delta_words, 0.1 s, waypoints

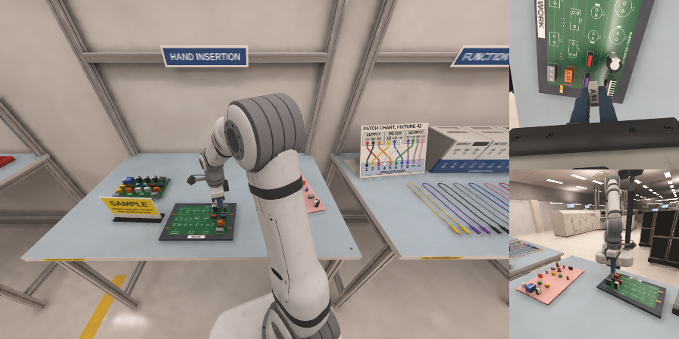R -148 558 483, 0 100 1, -25 -1 97, 12. Base. Head -17 38. Camera 658, 0 61 79, 100 0 0

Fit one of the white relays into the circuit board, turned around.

R left 30 down 10 near 30 cw 9 close 12 B501500499 E501500
